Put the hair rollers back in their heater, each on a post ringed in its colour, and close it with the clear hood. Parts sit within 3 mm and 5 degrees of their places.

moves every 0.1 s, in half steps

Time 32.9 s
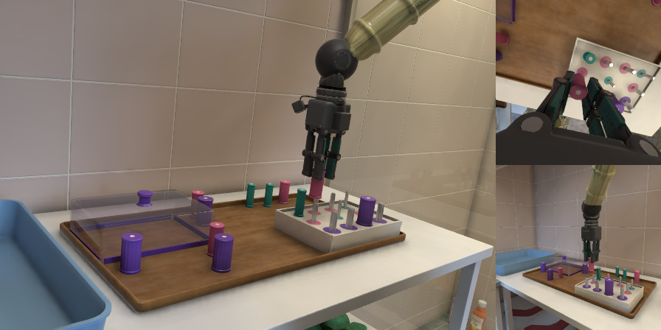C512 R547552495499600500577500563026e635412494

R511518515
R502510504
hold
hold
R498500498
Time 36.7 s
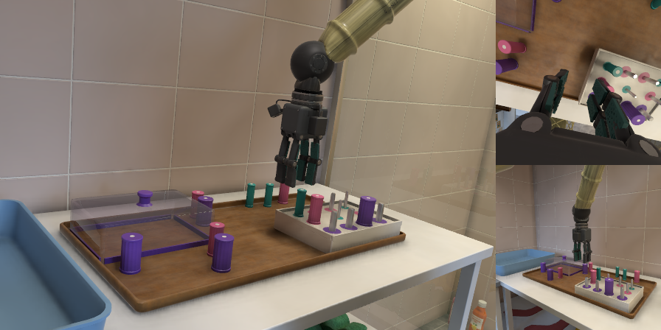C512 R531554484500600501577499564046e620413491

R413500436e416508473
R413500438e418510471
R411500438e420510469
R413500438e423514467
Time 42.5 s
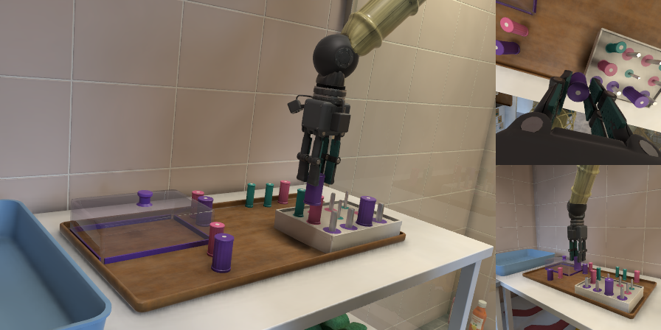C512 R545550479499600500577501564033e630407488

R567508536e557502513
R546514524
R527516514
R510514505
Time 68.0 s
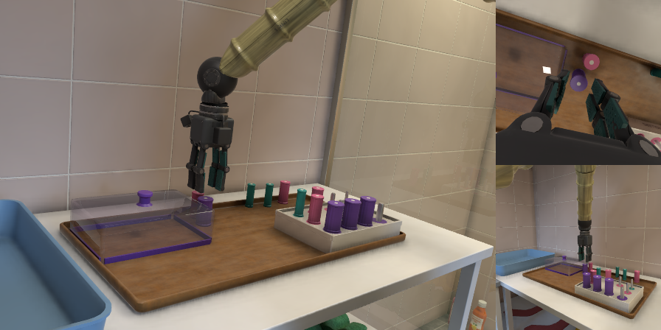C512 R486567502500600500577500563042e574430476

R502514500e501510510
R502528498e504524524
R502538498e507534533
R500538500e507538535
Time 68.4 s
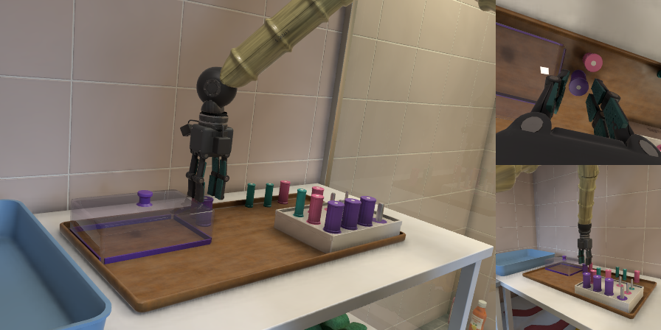C512 R487573502500600501577500563042e574434481

R502530502e508530529
R500518500e506520519
Re503510510
R500502498
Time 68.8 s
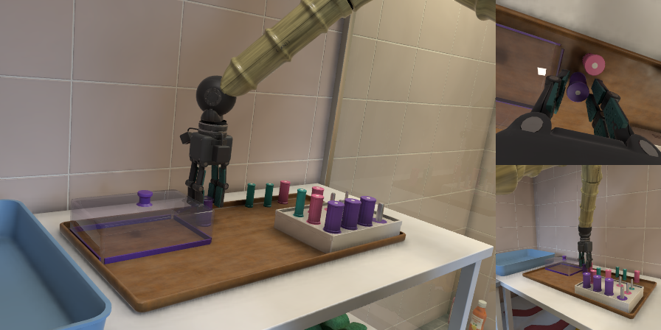C512 R487577502500600501577500563042e575439485

hold
R500500498500500500483
hold
hold
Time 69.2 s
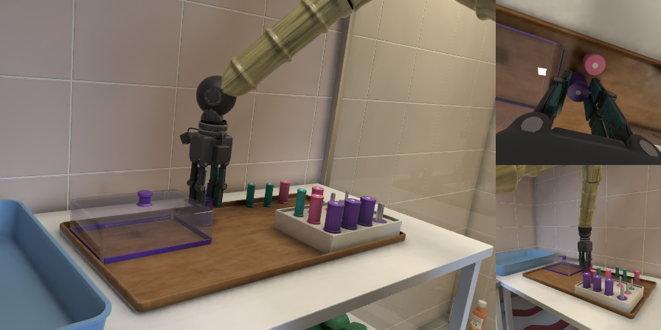C512 R487577502500600501577500563033e575439485

hold
R500496500
R502482500e515496509
R504462500e530490519
R516436501
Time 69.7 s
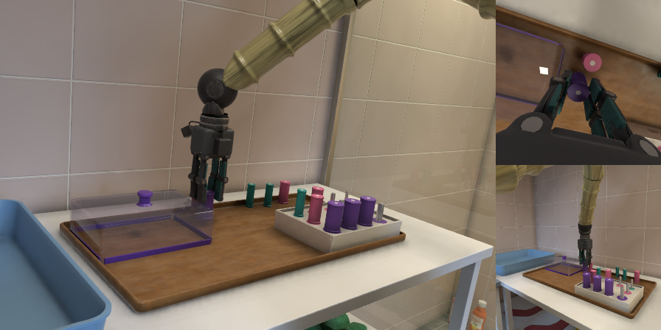C512 R487573502500600501577500563033e579438487

R530418503
R550414502
R568422504e572436500
R585440510e578440501
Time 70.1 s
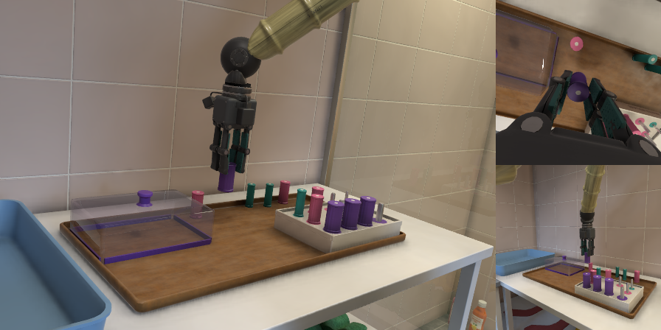C512 R500554503499600501577500564033e593425488

R595458510e584448505
R603472511e585458510
R607482511e585464510
R607492511e584470509
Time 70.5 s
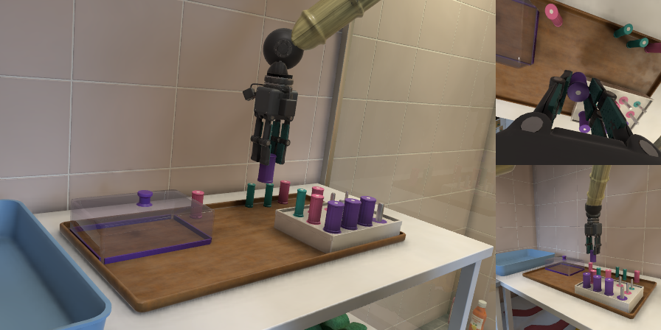C512 R522548505499600501577500564033e612415490

R607498511e582474507
R607500511e584478505
R607500511
R608500509
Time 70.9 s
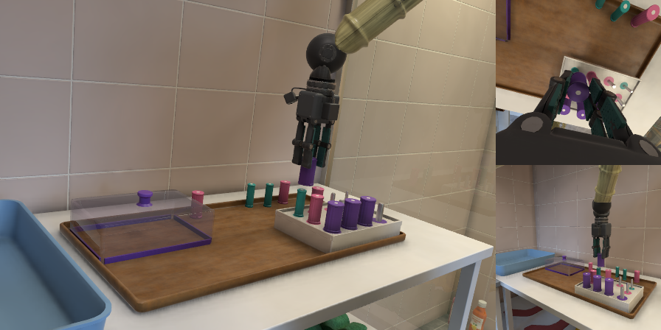C512 R545548508499600501577501564033e631410491

R608500509e585484497
R607500511e583484493
R607498511e587488494
R607498511e589492492
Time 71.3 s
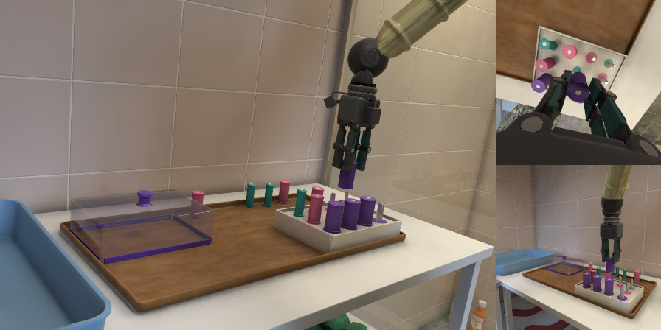C512 R569548510499600500577501564033e651407490

R605500511
R594504508
R576510507
R546520506e520500496
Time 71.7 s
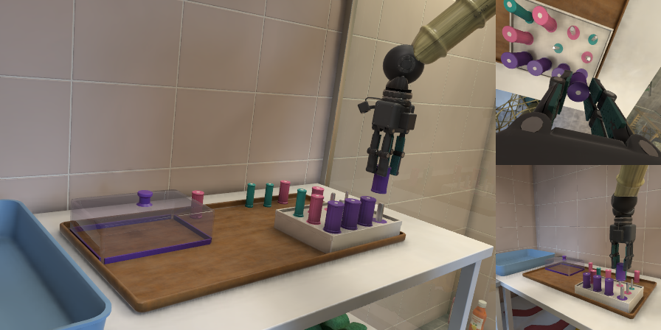C512 R587550512499600500577501564033e670407489

R522528504e490502503
R506524501e483504507
R500514500e490504505
Re494502501
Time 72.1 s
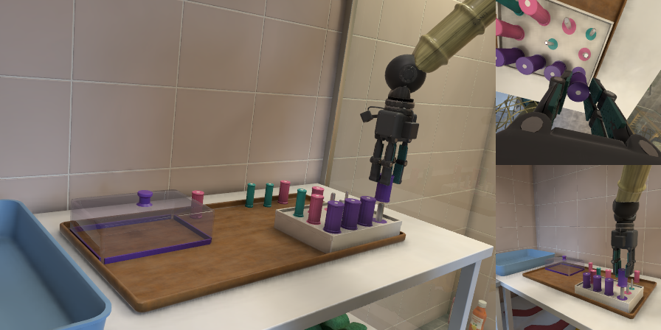C512 R589554512500600500577500564033e668408490

hold
hold
hold
R498502498
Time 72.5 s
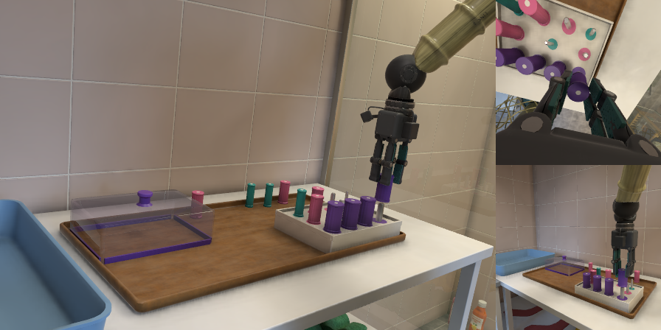C512 R589554512500600500577500564033e668408490

R500504498
R500506500
R500508500
R502510498
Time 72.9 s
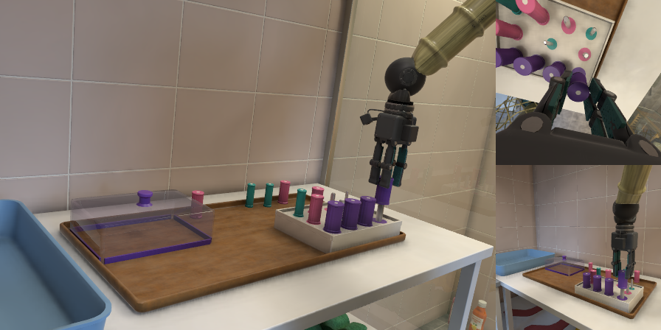C512 R589556512500600500577500564033e667409491

R502510498
R500508500
hold
hold
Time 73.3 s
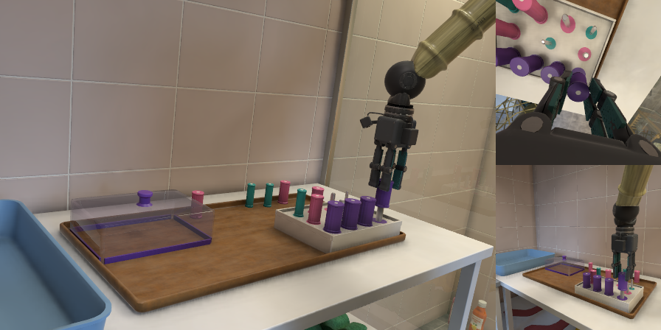C512 R589557512500600500577500564033e666409491

hold
R500510498
R500522498
R500530500
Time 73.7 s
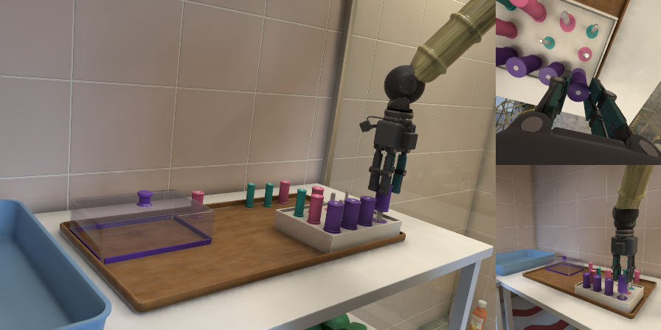C512 R589561512500600500577500564033e665410492

R500532500
R498528498
R498520498
R500510498
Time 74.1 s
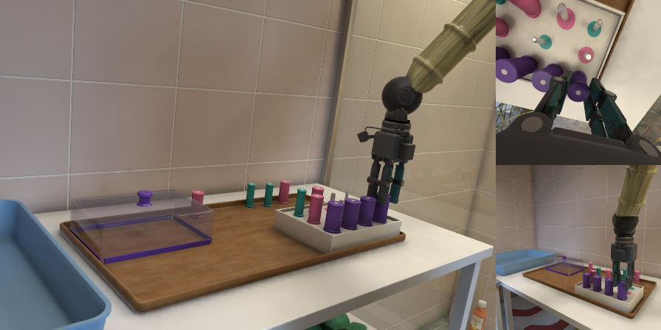C512 R589566512500600500577500564033e661413495

R500506500500500500510
R500502500500500500509e488496497
Re490494495
hold
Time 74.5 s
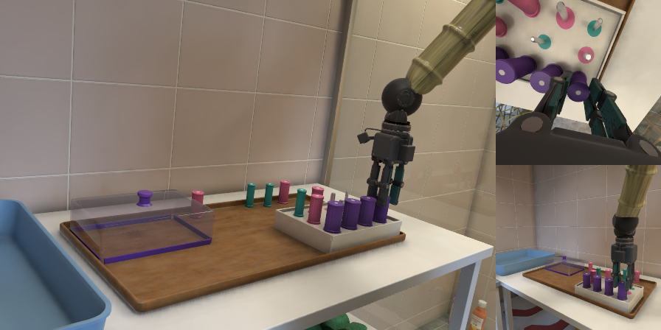C512 R589567512500600500577500564033e659413495

hold
hold
hold
hold
R500496498
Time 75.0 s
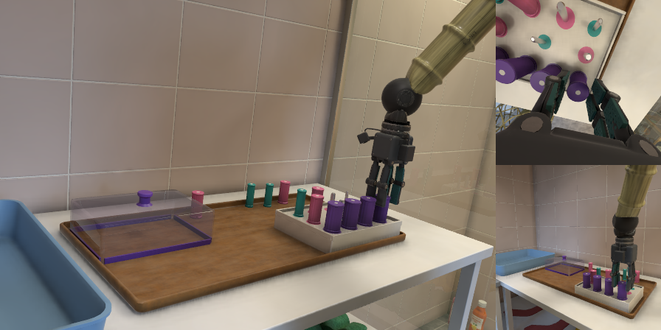C512 R589567512500600500577500564042e659413495

R500482498
R500466500
R498458500
R494460497
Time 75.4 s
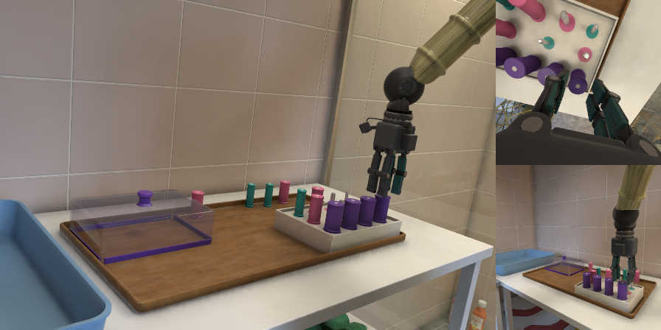C512 R589560512499600500577500564042e664411493

R474474498
R450488500500500500497e460496500
R424496501
R406498500
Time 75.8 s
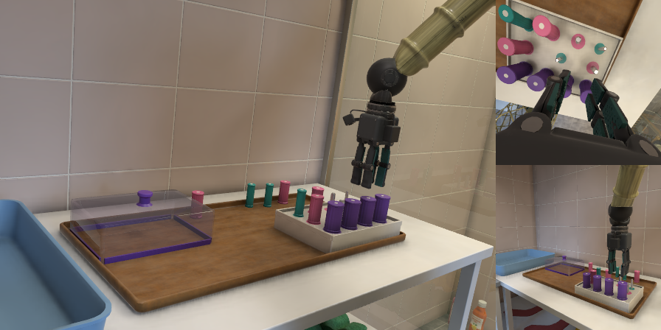C512 R576557512500600500577500564039e657410493

R398500499
R396500499e409512508
R394500499
R394500499
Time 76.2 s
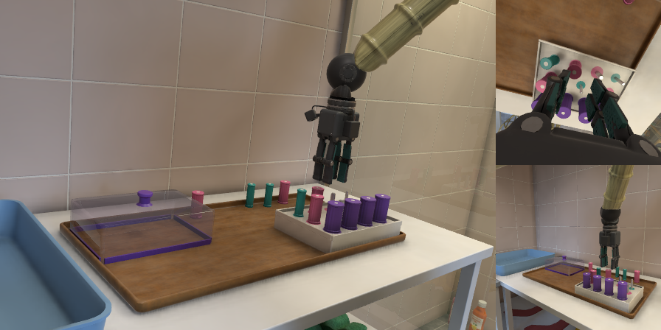C512 R554557512500600500577500564039e639413495

R394500499e417522503
R394500499
R394500499
R396498499e422526497
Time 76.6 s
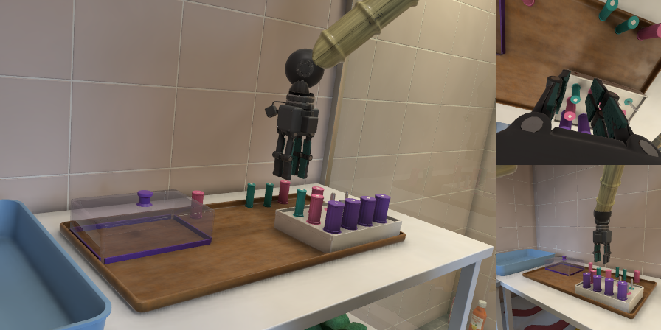C512 R531557512500600500577500564039e621419496

R396498499e420526491
R396500499e422530491
R398502501
R397502503
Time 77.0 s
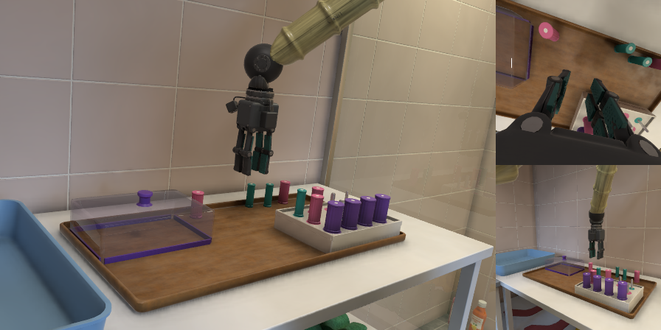C512 R508557512500600500577500563039e604425494

R398508501e423540487
R398512499
R408520498
R422526499
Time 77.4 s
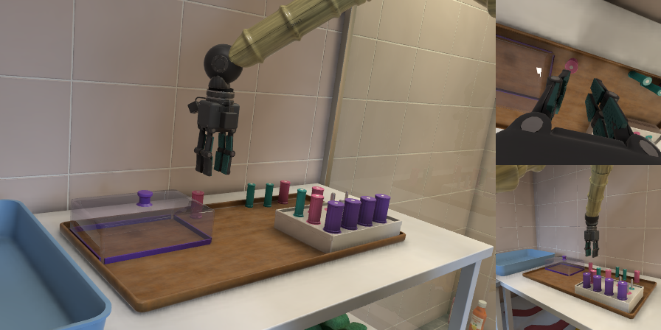C512 R487561512500600500577500564039e587436492

R449532504
R472532502
R490524501e482514494
R496514498e489504493
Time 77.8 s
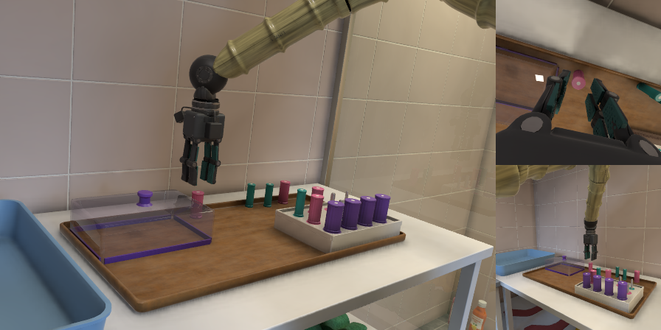C512 R481567512500600500577500563039e580443491

R500504498e496500498
Re500500502
hold
R502500500
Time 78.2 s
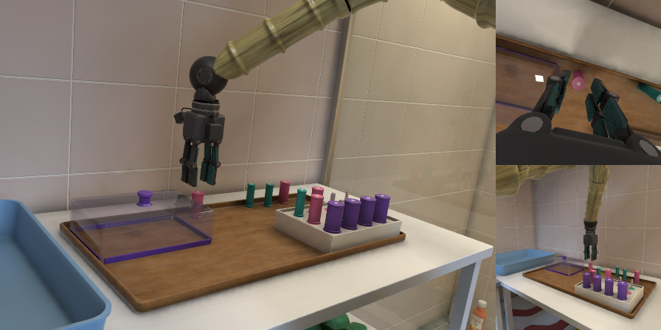C512 R481567512500600500577500564039e579443491

hold
Re487488483
Re475476466
Re469474459
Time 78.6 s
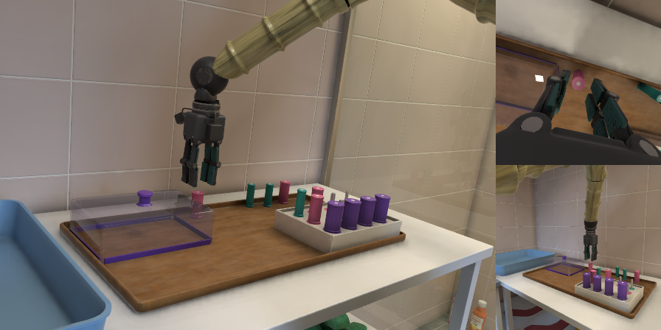C512 R481567512500600500577500564039e577441487

Re469478459
Re473482463
hold
hold
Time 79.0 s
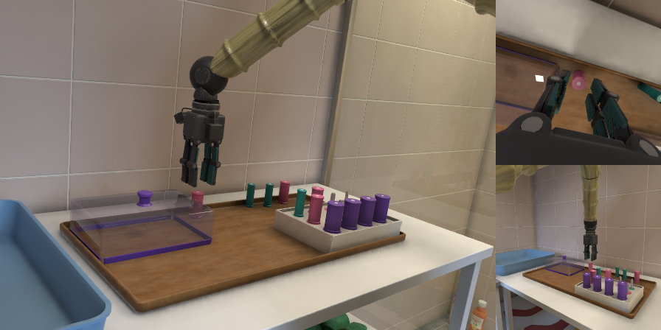C512 R481567512499600500577500563039e572437480

hold
R502514500e503512510
R500528500e506526525
R500538500e507536531
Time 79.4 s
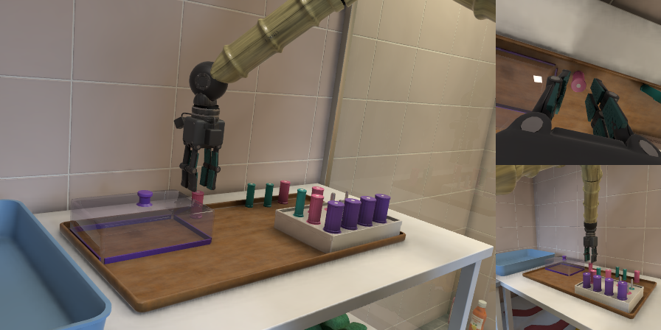C512 R481571512500600500577500563039e573440483

R500538500e507538531
R502530498e508530525
R502516500e506520519
R500506498e503510510
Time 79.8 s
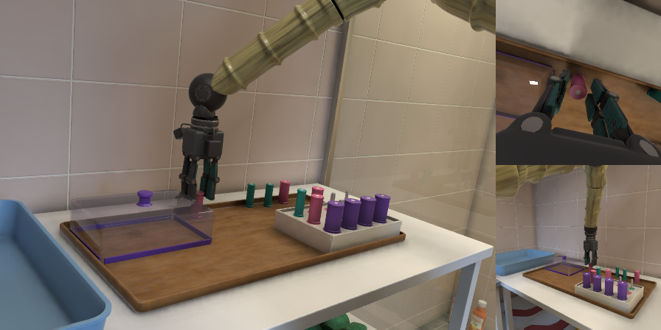C512 R481576512500600500577500563039e574446488

Re502504504
hold
R500500500500500500478
hold
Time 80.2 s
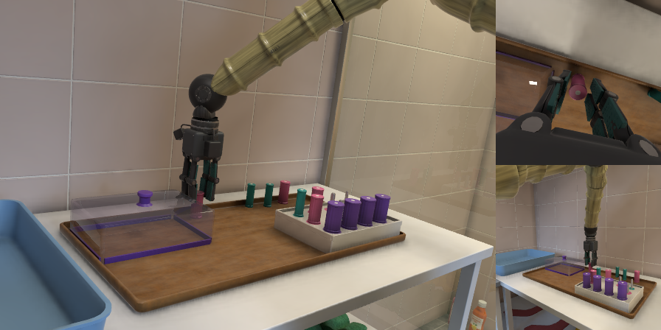C512 R481577512500600501577500563029e574446489

hold
hold
R500496498
R500482498e513496509
R504462500e529490517
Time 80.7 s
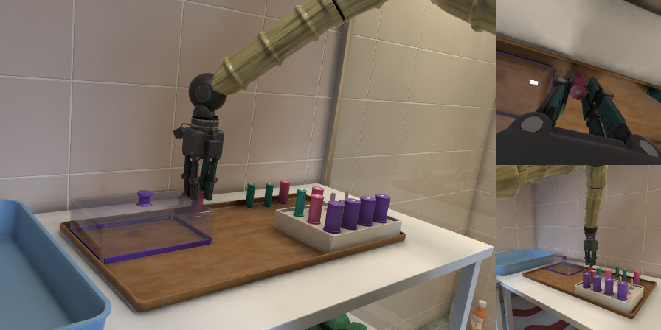C512 R481575512500600501577500564026e576446489

R516436503e539470513
R528418504e548448504
R548412506
R570424506
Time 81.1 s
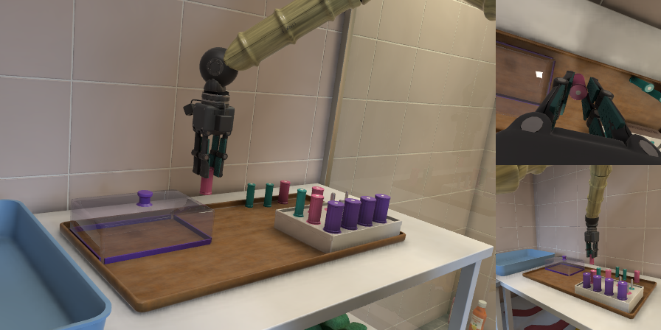C512 R488560513499600501577500564026e586436491

R585440512e580438509
R595456514e582446509
R599472513e585456512
R607482513e587462512
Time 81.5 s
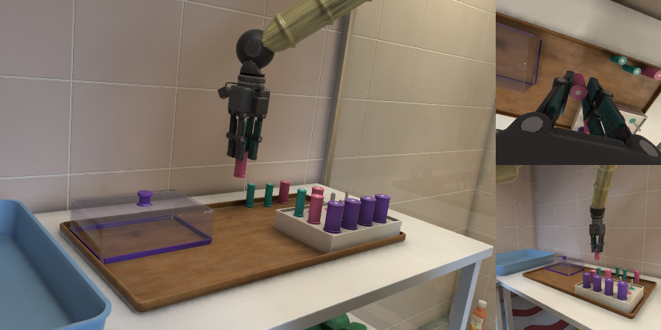C512 R507549516499600501577500564026e605424493

R609490516
R607496515
R607500515e584478507
R605500513e582478503
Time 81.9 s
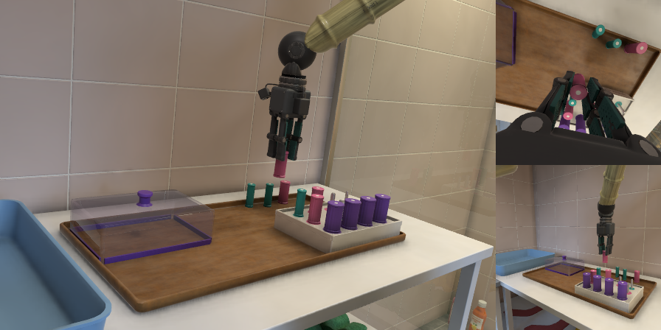C512 R531548519499600501577501564026e625418496

R605500513e584482503
R605500513e584484503
R599504515
R587510514
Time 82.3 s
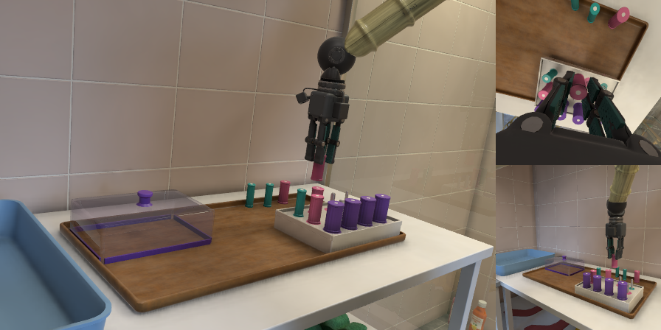C512 R553548522499600500577501564026e644415497

R560520507
R532526503
R512524501e490502501
R502516500e486500499
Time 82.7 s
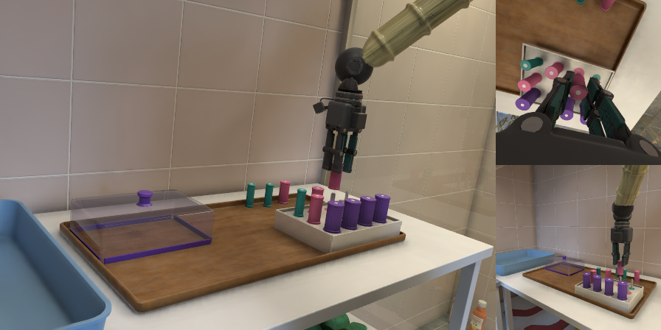C512 R562553523499600500577500564026e649416498

Re492500499
hold
hold
hold
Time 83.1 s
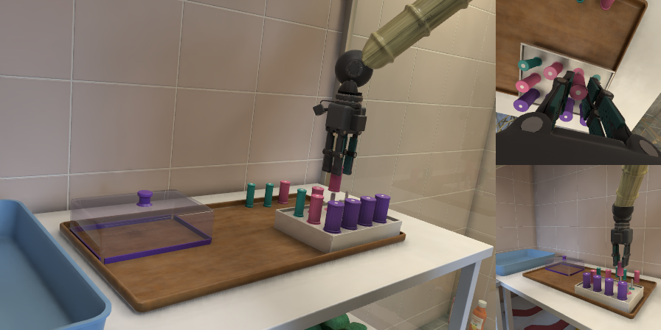C512 R562554523500600500577500564026e648416498

hold
R500500498
R500502498
R500506500
R500510500
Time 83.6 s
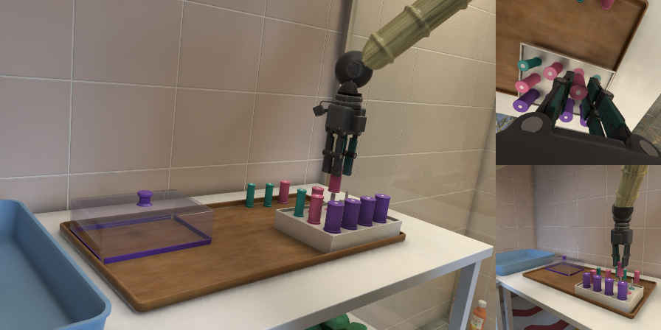C512 R562555523500600500577500564026e648416498

R502512500
R502510500
hold
hold
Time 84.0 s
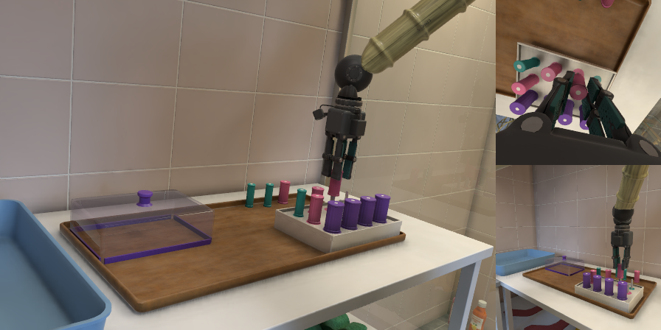C512 R563557523499600500577500564026e648417499

hold
R500512498
R500522498
R498530498
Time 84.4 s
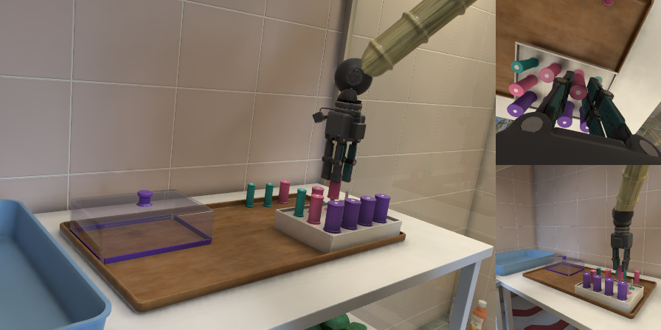C512 R563560523499600500577500564026e646418500

R498532498
R500528498
R500520498
R500510498
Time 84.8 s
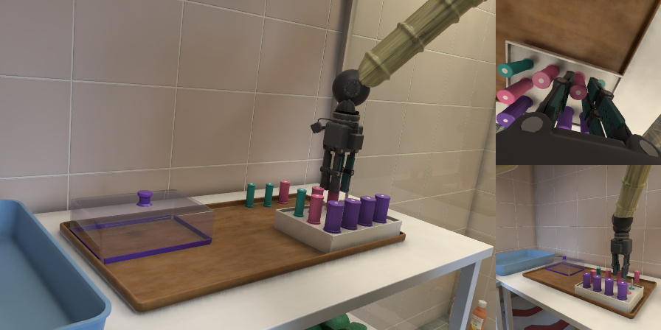C512 R563566523500600500577500563026e643421502

R500506498500500500510
R500502498500500500509
hold
hold
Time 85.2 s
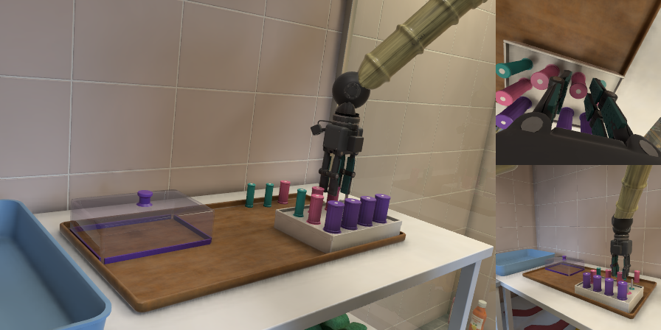C512 R563566523499600501577500563035e643421502

R500496500
R498484500e499488490
R496466502e505482486
R483450509
